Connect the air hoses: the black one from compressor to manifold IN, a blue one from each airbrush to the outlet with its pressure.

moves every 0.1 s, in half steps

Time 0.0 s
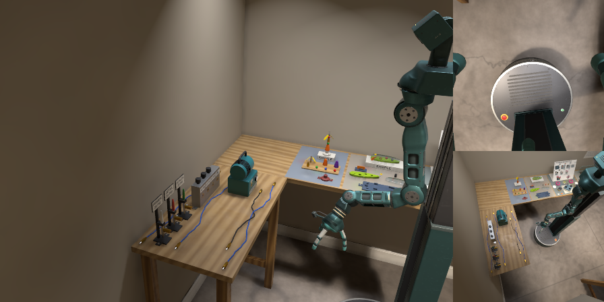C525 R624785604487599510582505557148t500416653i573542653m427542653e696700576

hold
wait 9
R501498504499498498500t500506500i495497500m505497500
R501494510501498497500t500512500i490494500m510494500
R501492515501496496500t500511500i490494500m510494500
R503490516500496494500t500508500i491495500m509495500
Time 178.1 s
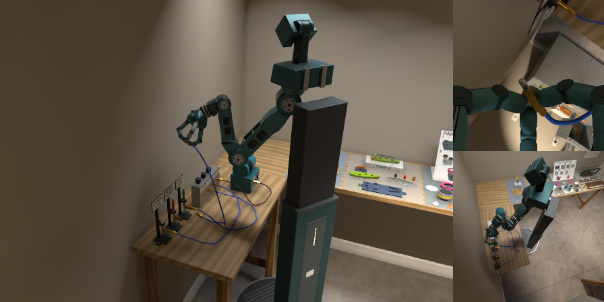C525 R461667616457570442587515453011t500489632i517510636m491505634e520693641

R516582437519496487500
R524584441521492488500
R529586443523490488500
R532588447524488490500
R534588452523486492500
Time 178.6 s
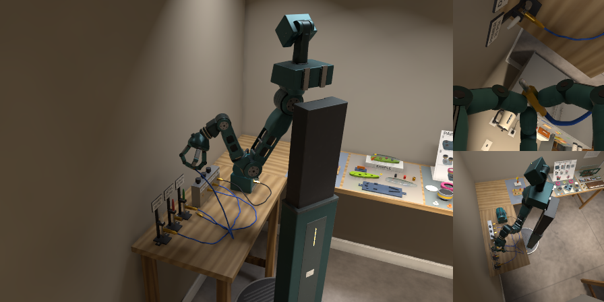C525 R467691601469584456592514463011t500489632i517510636m491505634e535701629

R534590457523486492500
R533594461525484493500
R528596465526484495500
R522600473526484495500
R515604482527484497500m514492487
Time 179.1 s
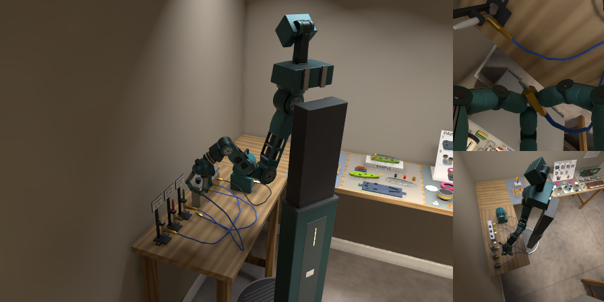C525 R476717591480594473597515480011t500489632i517510636m491505634e550706627

R509606495527482499500
R502606506528482501500
R498604518528480503500
R496604525527476505500
R495602529526476508500
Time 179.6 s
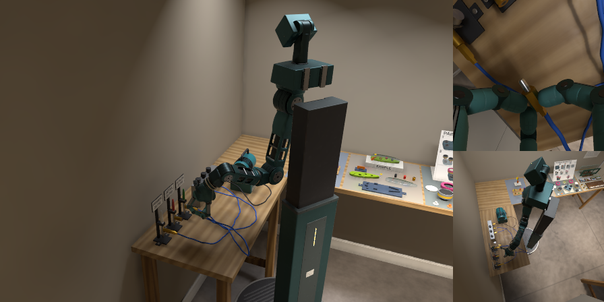C525 R476746594482598496598518503011t500489632i517510636m491505634e558708631

R495598534524476509500
R495584529518480509500
R495570521513486506500
R496552512508492504500
R498540505
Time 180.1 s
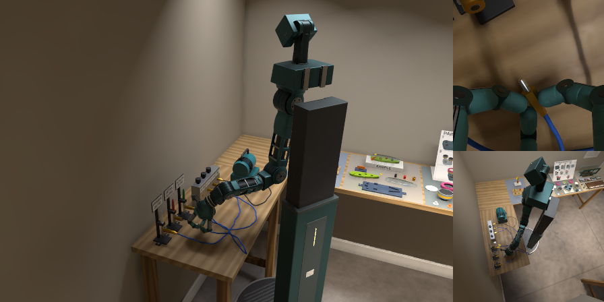C525 R475767601476597508595522522011t500489632i517510636m491505634e562709633

R501532502
R502524499
R502514499
hold
R500500500
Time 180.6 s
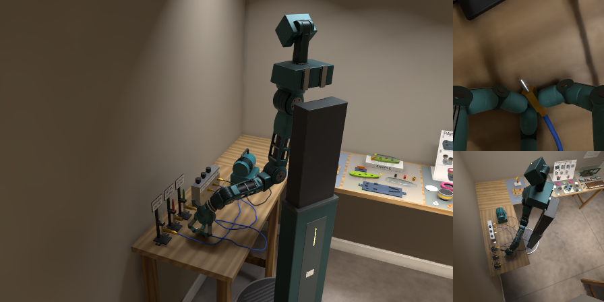C525 R475772601476597508595522522011t500489632i517510636m491505634e562709633

hold
hold
hold
hold
Rt500505495i480488485m512493488
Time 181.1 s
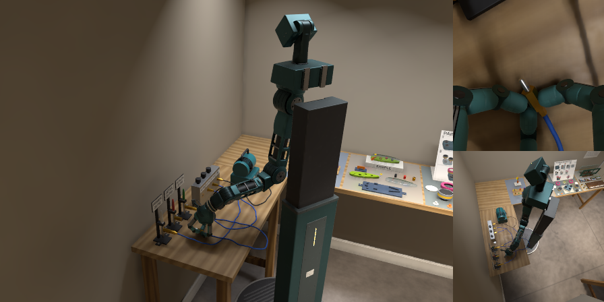C525 R475772601476597508595522522011t500489632i517510636m491505634e562709633

Rt500499499i488493492m505497494
Rt500491503i498499499m494503501
Rt500488505i503502501m489506503
Rt500489504m489506503
Ri504502501m491505502
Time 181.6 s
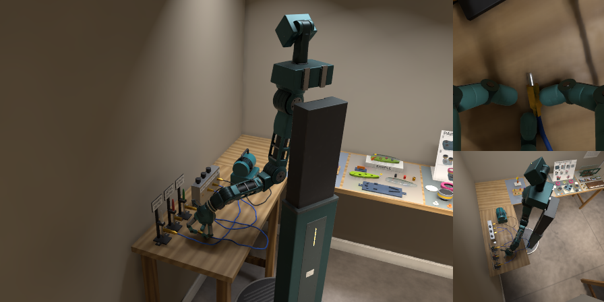C525 R475772601476597508595522522029t500477637i519511636m480511636e562709633

Rt500499500m497502501
Rm501500500
hold
hold
R500494500i499500500
R500480500
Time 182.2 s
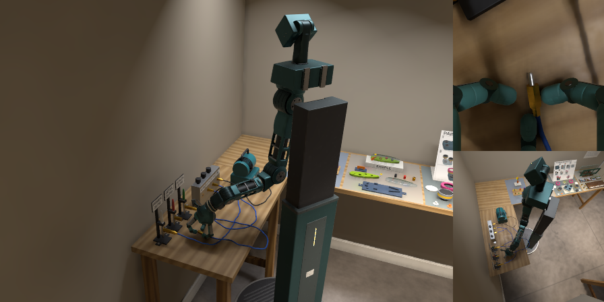C525 R475772601476597508595522522030t500477637i521512637m480512636e562709633

R500468500499502503500
R501458502498508507500
R501460504496516514500
R503474503495522521500
R503490503495526523500
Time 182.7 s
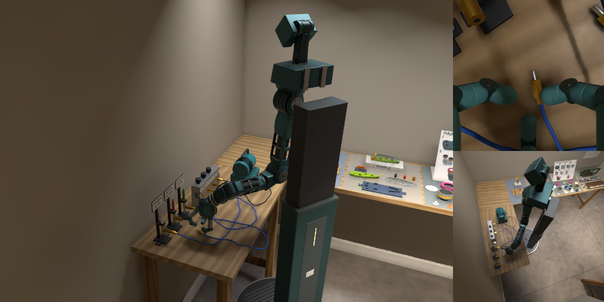C525 R475763601467594508594532511030t500477637i520512636m480512636e565710635

R501498502495524523500
R501504502495524523500
R503510503493524523500
R501512504493522523500
R502512506495520523500
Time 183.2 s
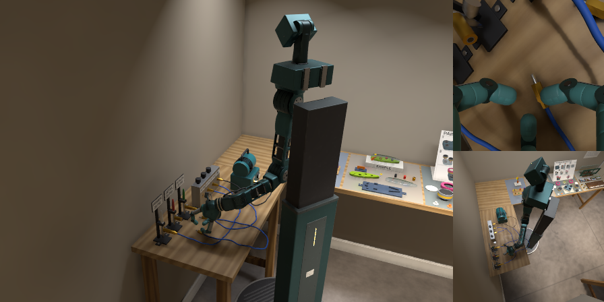C525 R475764602450586512585551489030t500477637i520512636m480512636e568710635

R501508504494516519500
R500506500494512515500
R500504500499506509500
R500500500499502504500
R500500500
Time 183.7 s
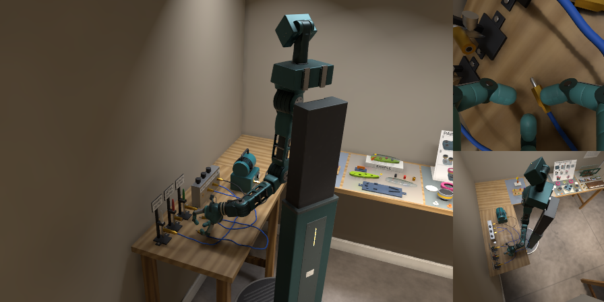C525 R475765603441580515577560480030t500477637i520512636m480512636e567710635

hold
hold
R500496500500506500500
R500492500500512500500
R499490498499522498500
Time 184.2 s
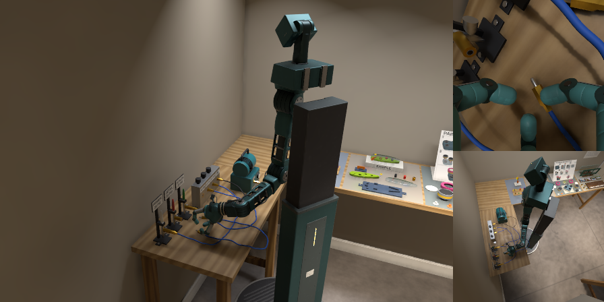C525 R475764603442580518576560475030t500477637i520512636m480512636e566710634

R497490497499532498500
R497498497502540499500
R499508498502540499500
R499510498500528500500
R500508500500516500500
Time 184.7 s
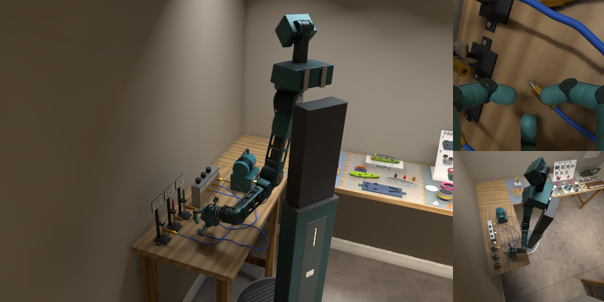C525 R474765603450580534565560454030t500477637i520512636m480512636e556707622

R501504502500508500500
hold
hold
hold
R500514500
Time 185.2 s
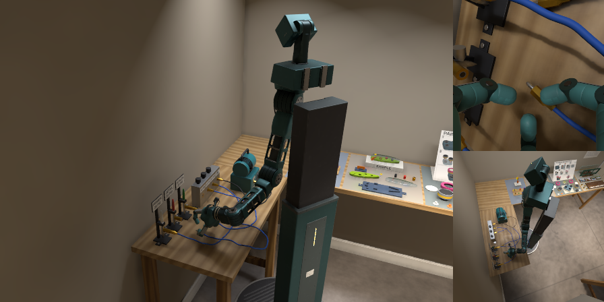C525 R475765603451580535564560452030t500477637i520512636m480512636e555706620

R500526500500502500500
R500528500
R500522500
R500516500
R500508500
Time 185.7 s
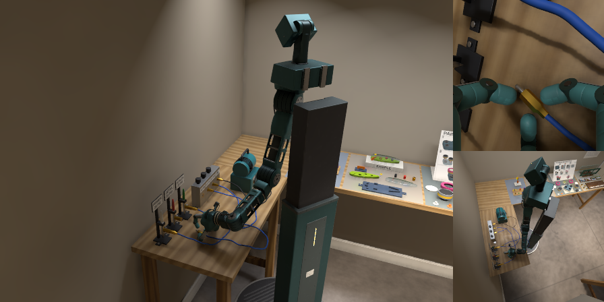C525 R475771603451580536563560452030t500477637i520512636m480512636e553705617

hold
hold
R500504500t500503500i498499500m502499500
R500506500t500505500i496498500m504498500
R500506500i496498500m504498500
R500506500t500504500i496498500m504498500
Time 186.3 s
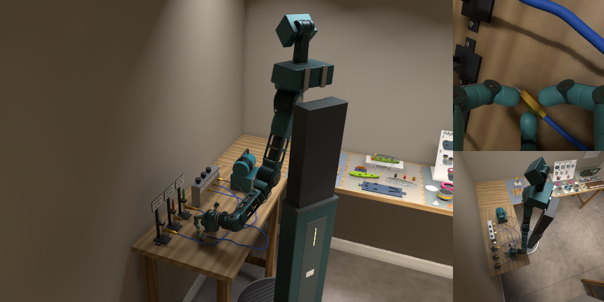C525 R475772603452580536563560452023t500481637i517510636m483510636e552705617

Rt500504500i496498500m504498500
R497506499t500504500i496498500m504498500
R498506501t500504500i496498501m504498500
Rt500504500i501500501m499500500
Rt500500499i499500500m501499499
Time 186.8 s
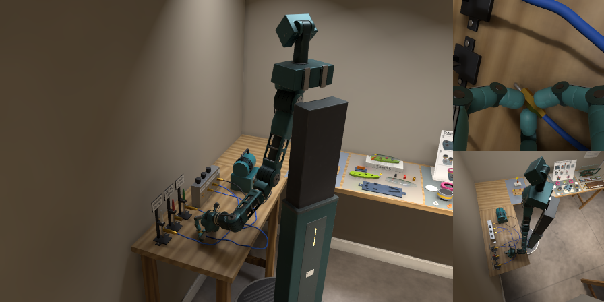C525 R475772603452580536564560452014t500486637i514508637m486508637e552705617

Rt500502498i496497497m506497496
hold
Rt500503498i495497497
Ri494497497m506496496
Ri493496496m507496495
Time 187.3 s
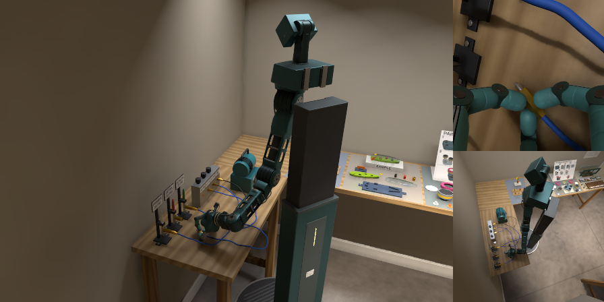C525 R475772603452580536564560452012t500489634i513508636m487508637e552705617

Rt500502499i493496495m508496494
Ri492495495m509495494
R498504501500500500500t500502499i491495494
R500498500t500502499m510494493
R500488500t500503499i490494493m511494492
